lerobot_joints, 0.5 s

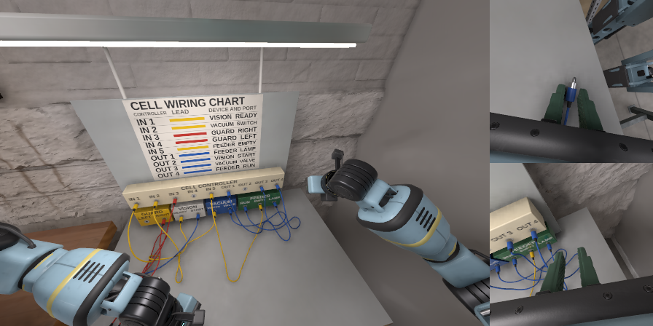R joints 52 41 -40 120 33 -92 49, 513 -238 252, 67 0 -74, -1 -100 -1, 21. L joints 81 46 -125 132 53 -42 -14, 183 120 23, -14 -40 -91, -94 33 0, 21. Torso joints 519. Base. Head 0 34. Camera 98 0 641, 82 0 -57, 0 -100 0
{"right_j1.pos": 52.2, "right_j2.pos": 41.5, "right_j3.pos": -40.1, "right_j4.pos": 120.1, "right_j5.pos": 32.8, "right_j6.pos": -92.5, "right_j7.pos": 49.3, "right_grip.pos": 19, "left_j1.pos": 80.7, "left_j2.pos": 46.4, "left_j3.pos": -125.5, "left_j4.pos": 132.4, "left_j5.pos": 53.1, "left_j6.pos": -41.7, "left_j7.pos": -13.9, "left_grip.pos": 19, "t1.pos": 518.9, "forward.pos": 0.0, "left.pos": 0.0, "turn_left.pos": 0.0, "pan.pos": 0.0, "tilt.pos": 34.4}

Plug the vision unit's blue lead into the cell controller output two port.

{"right_j1.pos": 52.2, "right_j2.pos": 41.5, "right_j3.pos": -40.1, "right_j4.pos": 120.1, "right_j5.pos": 32.8, "right_j6.pos": -92.5, "right_j7.pos": 49.3, "right_grip.pos": 19, "left_j1.pos": 79.8, "left_j2.pos": 45.9, "left_j3.pos": -125.4, "left_j4.pos": 131.5, "left_j5.pos": 52.3, "left_j6.pos": -41.3, "left_j7.pos": -13.8, "left_grip.pos": 0, "t1.pos": 519.0, "forward.pos": 0.0, "left.pos": 0.0, "turn_left.pos": 0.0, "pan.pos": 0.0, "tilt.pos": 34.4}
